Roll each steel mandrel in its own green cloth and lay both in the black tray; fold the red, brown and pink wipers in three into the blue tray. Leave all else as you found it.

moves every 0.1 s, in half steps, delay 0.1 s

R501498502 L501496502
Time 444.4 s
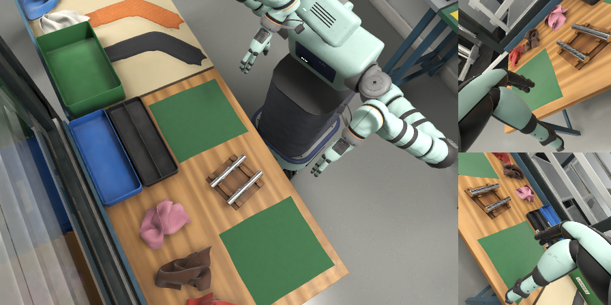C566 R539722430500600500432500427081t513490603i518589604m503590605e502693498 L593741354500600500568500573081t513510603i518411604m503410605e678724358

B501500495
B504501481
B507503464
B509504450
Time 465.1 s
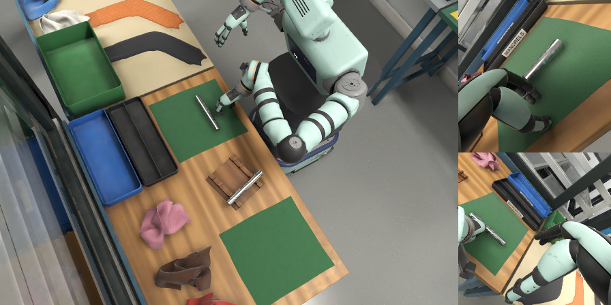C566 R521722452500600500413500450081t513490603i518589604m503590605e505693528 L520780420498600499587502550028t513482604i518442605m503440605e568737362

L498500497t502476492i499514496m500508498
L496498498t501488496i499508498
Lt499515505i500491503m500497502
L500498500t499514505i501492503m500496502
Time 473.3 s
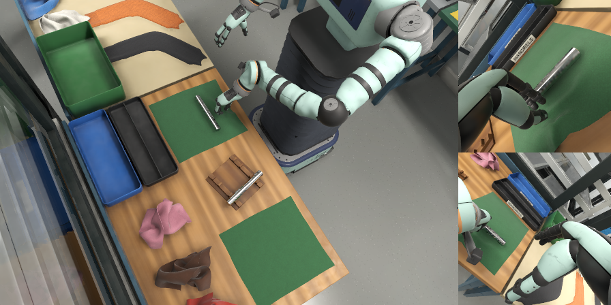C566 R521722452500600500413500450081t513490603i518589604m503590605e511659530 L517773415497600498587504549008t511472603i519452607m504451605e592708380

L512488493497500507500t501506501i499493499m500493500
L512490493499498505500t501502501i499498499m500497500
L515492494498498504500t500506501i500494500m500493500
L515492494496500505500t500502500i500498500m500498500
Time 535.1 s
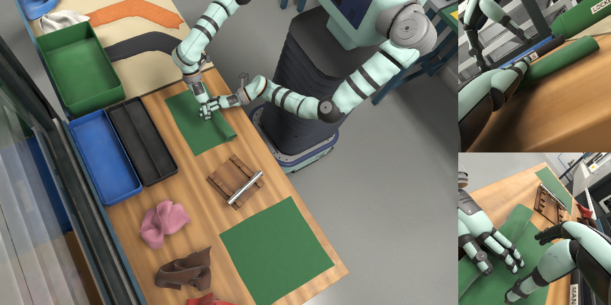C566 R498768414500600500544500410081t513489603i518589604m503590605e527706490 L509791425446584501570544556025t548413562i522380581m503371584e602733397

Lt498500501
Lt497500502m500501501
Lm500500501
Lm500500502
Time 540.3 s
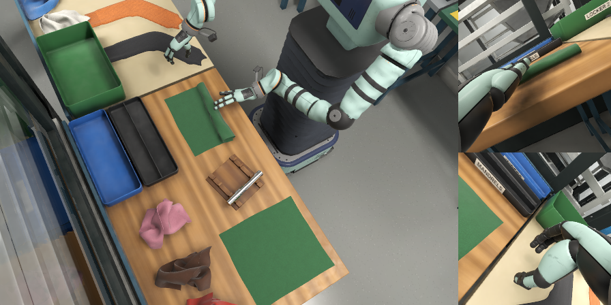C566 R476757456500600501413500450046t513510604i517569605m504569605e513700540 L522789432447585502570543557026t547413563i522380581m505369582e611738393

L490502494m497506508
L489504493m497507509
L486504492m497508510
L483502491m496508509
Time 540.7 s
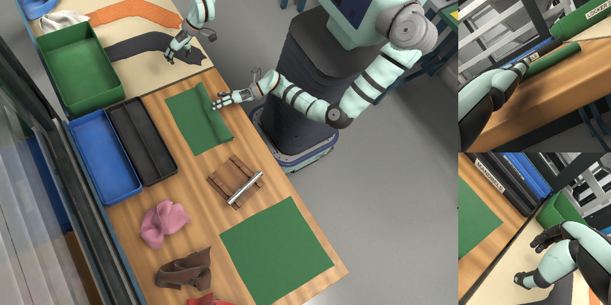C566 R476757456500600501413500450046t513510604i517569605m504569605e513700540 L520790431446584501570544556027t547413563i522380581m505367581e610738394

L483502491m496510511
L483504491i500500501m496509510
L485506490m497510511
L485504490m497510511
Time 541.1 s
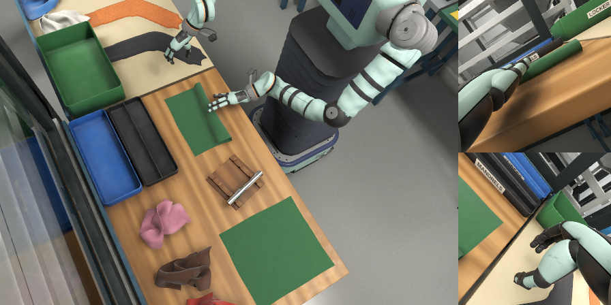C566 R476757456500600501413500450046t513510604i517569605m504569605e513700540 L516790429446584501570544556027t547413563i523379580m504368582e607736395

L482504490i500501502m497511512
L482504490m497511512
L483506491m497512512
L483506491m497512512
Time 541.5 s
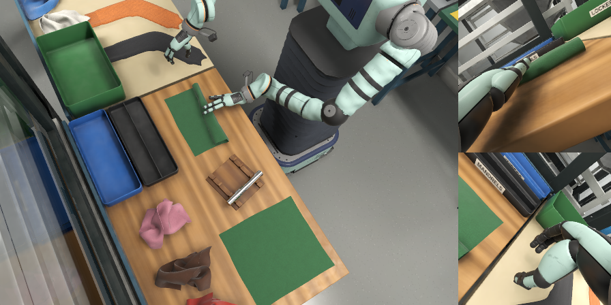C566 R476757456500600501413500450046t513510604i517569605m504569605e513700540 L512790427446584501570545556026t547413563i523379581m504370584e605735395

L485506490
L485506490
L483504491i499501500m497510510
L483504491
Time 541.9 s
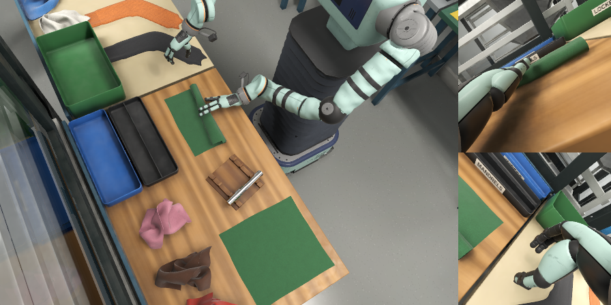C566 R476757456500600501413500450046t513510604i517569605m504569605e513701540 L508790425446584501570545556025t547413563i523379582m504372586e603734396

L485504490i500500499
L485504490m497507507
L483504491
L484504489m498505505
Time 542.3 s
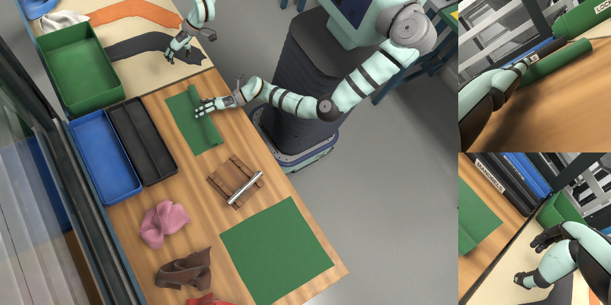C566 R476757456500600501413500450046t513510604i517569605m504569605e513700540 L504790423446584501570544556023t547413563i522380581m503375589e600733397

L484504489m499504504
L485504490m499503503
L485504490m499502502
L488502491m499501501
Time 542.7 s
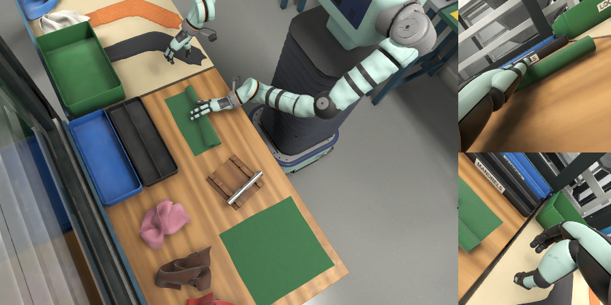C566 R476757457500600501413500450046t513510604i517569605m504569605e513700540 L500790421447585501570544556023t547413563i522380581m503375590e598731399

L491502493m499500501
L494502494m499500500
Lm499500500
hold
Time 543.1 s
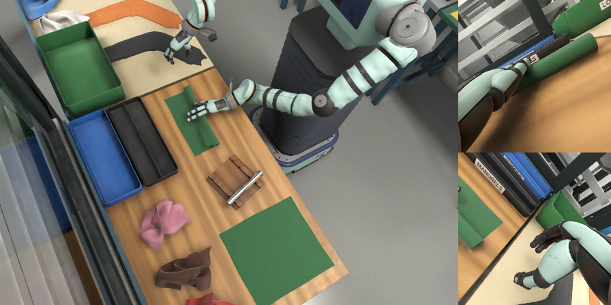C566 R476757457500600501413500450046t513510604i517569605m504569605e513700540 L498790419447585501570543556024t547413563i522380581m503373588e596730400

Lm499500500
hold
hold
L503492501m500501501
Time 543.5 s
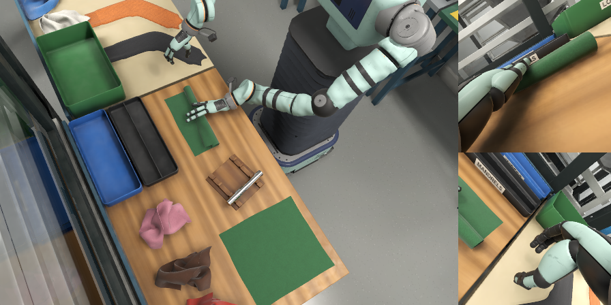C566 R476757456500600501413500450046t513510604i517569605m504569605e513700540 L498791419447585501571543556024t547413563i522380581m503372586e596730400

L505488501
L508482502m501500500
L514478503m501499498
L524480509
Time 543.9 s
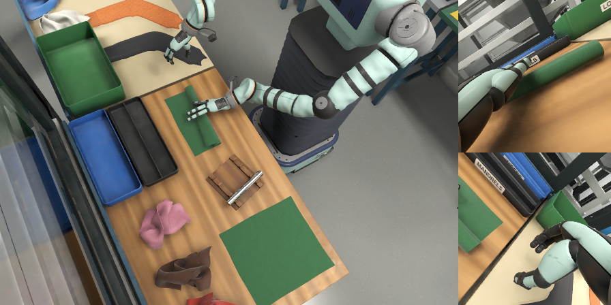C566 R476757456500600501413500450046t513510604i517569605m504569605e513700540 L499788420447585502571543557024t547413563i522380581m503373587e597730398

L533484513
L537488515
L537492515m500499500e520508486
L530496512
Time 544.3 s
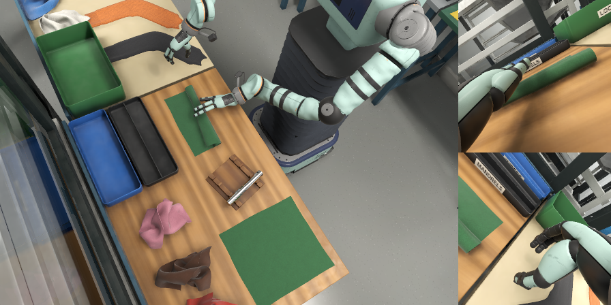C566 R476757456500600501413500450046t513510604i517569605m504569605e513700540 L505786423447585502570543557025t547413563i522380581m504372585e602732395

L523500507
L515506505
L508510505
L504506502
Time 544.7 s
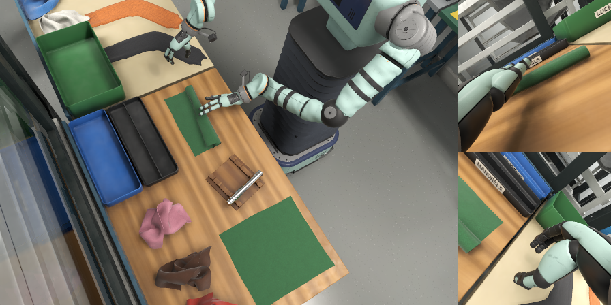C566 R476757456500600501413500450046t513510604i517569605m504569605e513700540 L509787424447585502570543557025t547413563i522380581m504371586e605734393

hold
hold
hold
L502498499
L502502499
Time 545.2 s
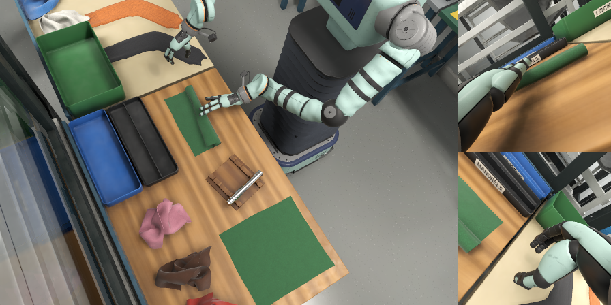C566 R476757456500600501413500450046t513510604i517569605m504569605e513700540 L510788424447585502571543557025t547413563i522380581m504371586e605734394

L503504501
L503504501
L502504499
L499506498m500501500
